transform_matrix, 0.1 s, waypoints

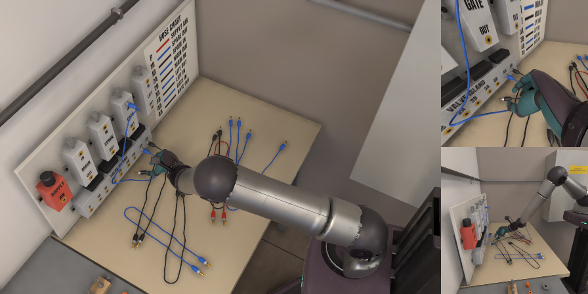R 682 -213 69, 70 7 -71, 11 -99 0, 13, tips 15 28 124, 15 68 126, 7 44 74, -10 40 66, -21 39 60. Base. Camera 245 507 1280, 16 -57 -80, -96 -27 0
matrix: 0.702 0.108 0.703 0.682 0.079 -0.994 0.075 -0.213 0.707 0.003 -0.707 0.069; gripper: 0.013; thumb: 0.015 0.028 0.124; index: 0.015 0.068 0.126; middle: 0.007 0.044 0.074; ring: -0.010 0.040 0.066; little: -0.021 0.039 0.060
base: 0.000 0.000 0.000

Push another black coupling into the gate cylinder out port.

matrix: 0.703 0.108 0.703 0.703 0.079 -0.994 0.074 -0.217 0.707 0.003 -0.707 0.043; gripper: 0.014; thumb: 0.015 0.027 0.124; ring: -0.011 0.041 0.064; little: -0.022 0.039 0.059
